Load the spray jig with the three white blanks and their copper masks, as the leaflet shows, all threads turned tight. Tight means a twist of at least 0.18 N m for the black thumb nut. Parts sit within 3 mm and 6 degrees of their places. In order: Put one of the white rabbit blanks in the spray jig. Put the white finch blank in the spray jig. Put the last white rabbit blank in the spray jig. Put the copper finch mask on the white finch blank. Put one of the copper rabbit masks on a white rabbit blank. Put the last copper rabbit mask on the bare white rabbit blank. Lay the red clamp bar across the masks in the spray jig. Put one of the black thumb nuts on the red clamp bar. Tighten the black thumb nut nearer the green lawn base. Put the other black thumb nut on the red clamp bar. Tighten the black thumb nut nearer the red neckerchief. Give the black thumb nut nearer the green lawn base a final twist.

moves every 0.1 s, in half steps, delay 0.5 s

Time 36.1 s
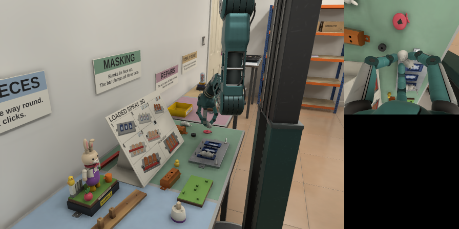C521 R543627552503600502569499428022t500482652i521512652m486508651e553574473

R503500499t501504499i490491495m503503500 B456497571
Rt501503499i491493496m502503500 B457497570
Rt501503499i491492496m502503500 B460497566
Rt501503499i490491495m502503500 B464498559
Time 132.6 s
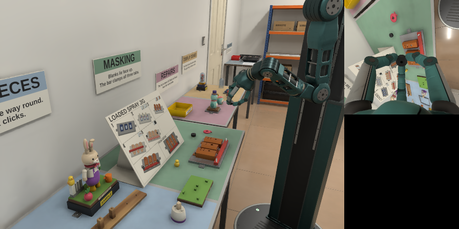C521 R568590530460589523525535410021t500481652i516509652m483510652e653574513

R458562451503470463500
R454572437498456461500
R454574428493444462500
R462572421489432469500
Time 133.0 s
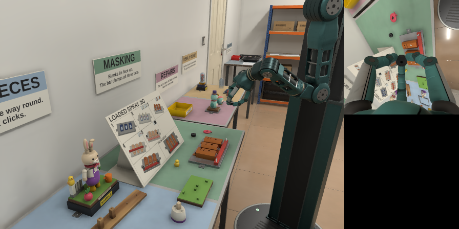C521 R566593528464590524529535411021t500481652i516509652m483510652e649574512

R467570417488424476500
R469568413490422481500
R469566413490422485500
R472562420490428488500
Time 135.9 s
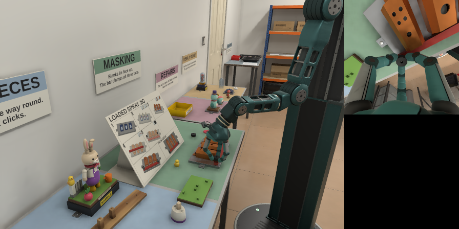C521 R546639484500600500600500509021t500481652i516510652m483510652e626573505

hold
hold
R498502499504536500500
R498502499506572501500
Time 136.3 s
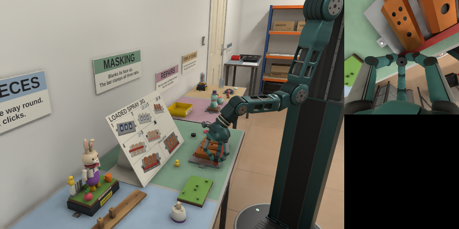C521 R546638484500600500600500509021t500481652i516509652m483510652e626573505

R498502499505592503500
R498502499503604504500
R498502499502614505500
R498502499502616505500
R498500499500616504500
R496500498500616504500
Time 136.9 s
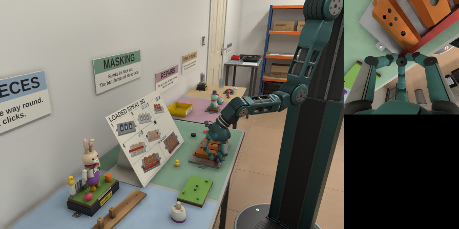C521 R546639484500600503597501476021t500481652i516509652m483510652e622572502

R496502498500616504500i490493495m509494496
R496500498498616504500
R497500501498618504500
R496500500498616504500
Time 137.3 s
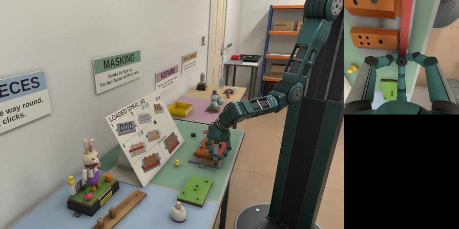C521 R546639484499600504549504413021t500481652i517510652m484509652e611568495

R496500500498616504500
R497500501498616504500
R497500501497616505500
R497500501497618505500t500508496i491493495
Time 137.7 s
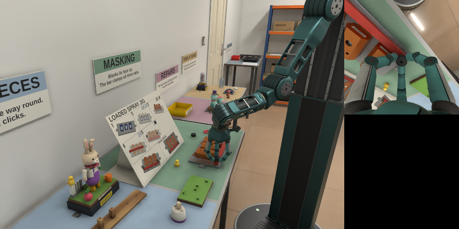C521 R546639484498600504467504406021t500481652i517510652m484509652e595559490

R497500501497618505500i491493495
R496500500497616505500i491493495
R496500500496616507500i491493495
R497500501496618507500i491493496
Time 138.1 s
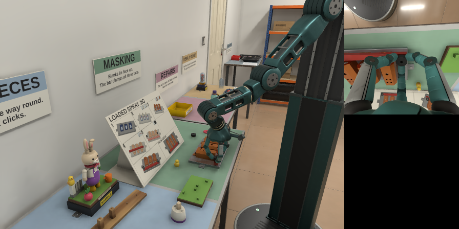C521 R546639484499600505408501462021t500481652i516510652m484509652e586553494

R497500501496618507500i491493496
R497500501496616507500i491493496
R497500501498618508500i491493495m509494495
R497500501498616508500i491493495m509494495
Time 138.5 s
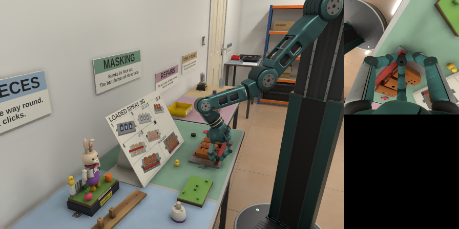C521 R545639484500600506410497544021t500481652i516509652m484509652e592559501

R497500501498616508500i491493495m509494495
R497500501498618508500i491493495m509494495
R498500499498612508500i491493495m509493495
R498500499500604509500i491493495m509493495
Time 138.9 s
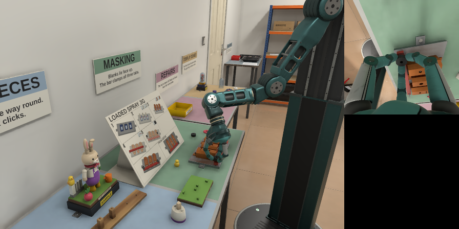C521 R546639484500600505474495596021t500481652i516509652m484509652e607568506

R498500499499592506500i491493495m509493495
R498500499500558504500i491493495m509493495
R498500499501524503500i491493495m509493495
Ri491493495m510493495
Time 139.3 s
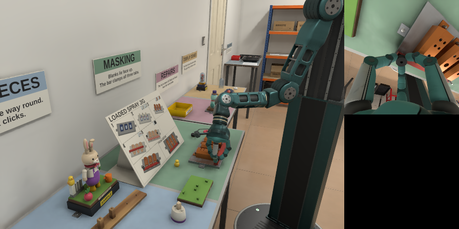C521 R546639484501600505555496583021t500481652i516509652m483510652e621572507

Rt500507497i491493495m510493495
R497498501t500506498i493494496m508494496
R498492499t500502499i497498499m503498499
R498484499498496499500t500499500i501500500m499500500
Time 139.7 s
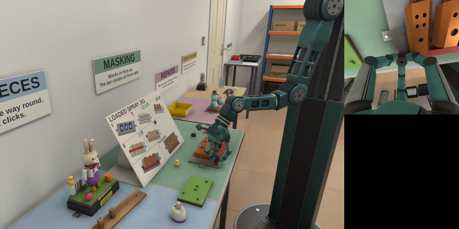C521 R546639484500600505590498543021t500481651i516509652m483510652e625573506

R498480499499464493500
R497484501500428487500t500498499i501501499m499501499
R499494502499404484500t500498500m499501500
R498498499497392489500t500498500i503502500m498501500
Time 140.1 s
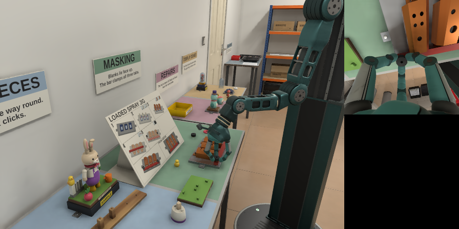C521 R546638484500600505591498542022t500481652i517510653m483510652e625573506

R498498499493386492500t500498501
R498500499492384494500t500498501m498501500
R497500501494386495500
R500500500495386493500
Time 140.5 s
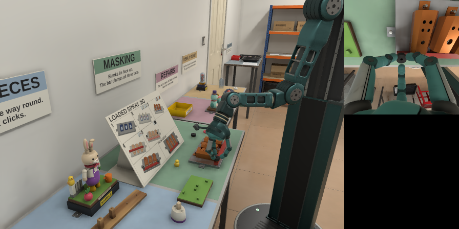C521 R546635484505600506563492577025t500479651i518510652m482511652e618572506

R500500500495384493500
R498500499493384492500
R498498499493386492500
R500498500493386492500
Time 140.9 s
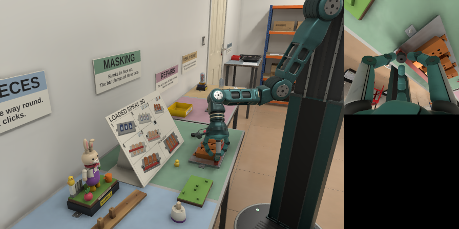C521 R545635484505600506485495599030t500477652i520512652m480512652e605566506

R501500498495386493500
R502498496495384493500
R501498498495386493500
R501500498494384495500
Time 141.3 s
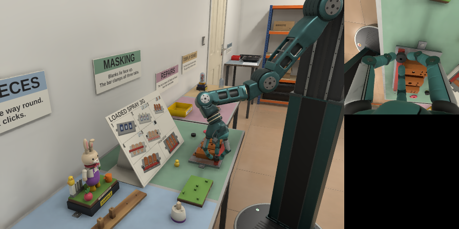C521 R545635484505600506416501554030t500477652i520512652m479512652e589556501

R501500498494386495500
R504500500495386493500
R502500501495386493500
R502502501495384493500
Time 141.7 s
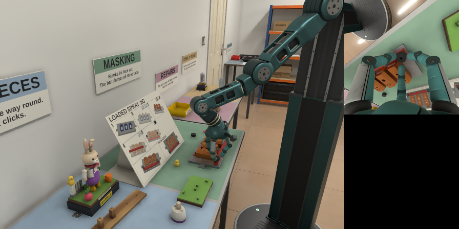C521 R545635484505600506404507473030t500477652i520512652m479512652e581547492

R502500501494384495500
R502500501494386495500
R502500501494386495500
R502500501494384495500
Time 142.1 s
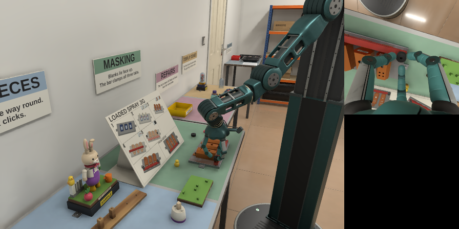C521 R545635484505600505457507410030t500477652i520512652m479512652e591556489

R502500501494386495500
R502502501494386495500
R502506501495388497500
R502514501494394503500
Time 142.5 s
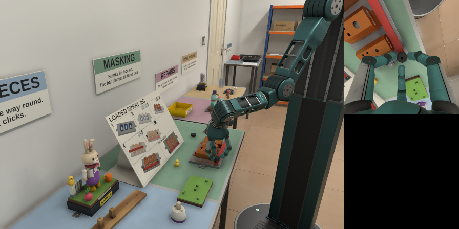C521 R545635484506600505539502408030t500477652i520512652m479512652e607566493

R502518501494412508500
R501512503496450507500
R499504502
R500502500500498500500
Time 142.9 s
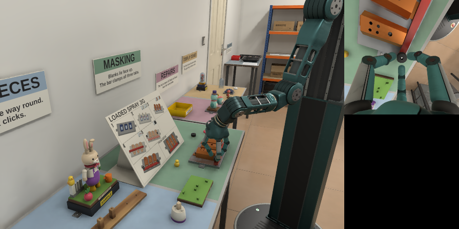C521 R545636484505600506595497468030t500477652i520512652m479512652e619571501

hold
R500500500
Rt500503500i497498500m503499500
Rt500505500i496498500m504498500
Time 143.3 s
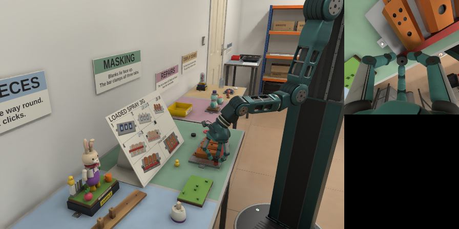C521 R545638484499600504600501509030t500477652i520512652m479512652e625573505

Ri496498500
Rt500505500i501500500m504498500
Rt500501499i497498498m502499499
Rt500504498i492495497m506496497
Rt500505497i490494496m508495496
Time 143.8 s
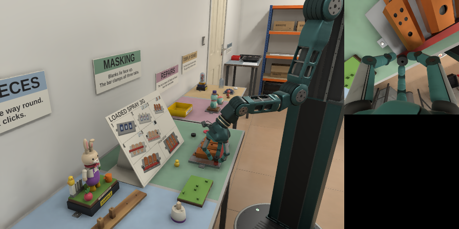C521 R545638484499600504600500509028t500478652i519511652m480511652e625573505

Ri492495497m507496497
R500500500500510500500
R501500498500546500500i492496496
R503500499501580503500m507496496
R501500498500600504500m508496496
R501500498500610504500t500506497i491495496m509495496
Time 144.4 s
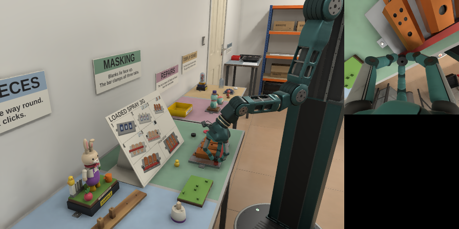C521 R545638484499600504600500509022t500482652i517510652m482510652e625573505

R501500498500614504500t500507497i490494495m509495496
R499500497502616505500
R499500497502616505500
R499500497500616504500
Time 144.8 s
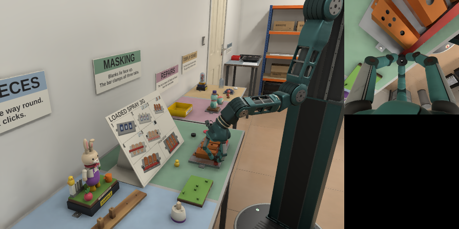C521 R545638484500600504595501469022t500482652i517510652m483510652e622572501

R499500497498616504500
R497498496498616504500
R496498498500616504500
R496500498498616504500
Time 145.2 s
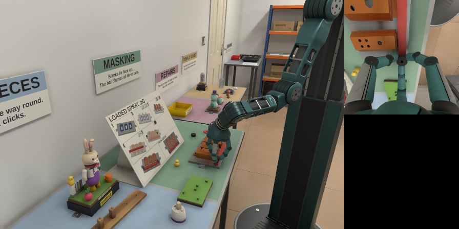C521 R546638484499600504541504409021t500482652i517510652m483510652e609567494

R496498498498618504500
R496498498498616504500
R496500498498616504500
R496500500497618505500
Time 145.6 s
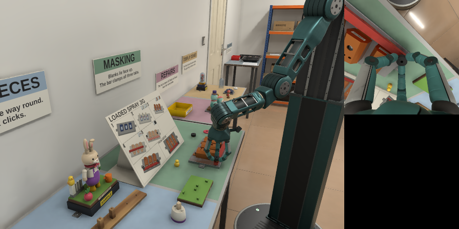C521 R546638484499600504459503409021t500482652i517510652m483510652e595558491

R496500500497618505500i492494496m509494495
R496498500497616505500
R496500500499616506500
R497500501499616506500
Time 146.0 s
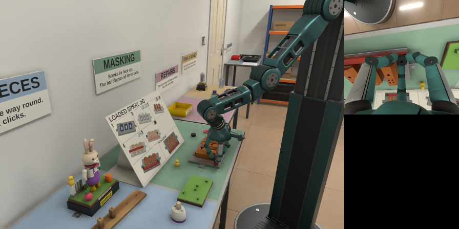C521 R546638484499600505405501470021t500482652i517510651m483510652e587553494

R497500501498618508500
R497500501498616508500
R497500501498616508500
R499500502498616508500
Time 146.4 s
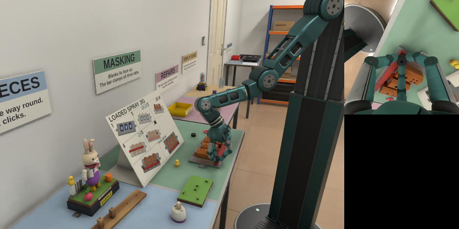C521 R546638484500600505414497552021t500482652i517510651m483510652e594560502

R499500502498618508500
R499500502499616506500i492494496m509493495
R499500502499608506500i492494496m509493495
R500500500501600507500i492494496m509493495
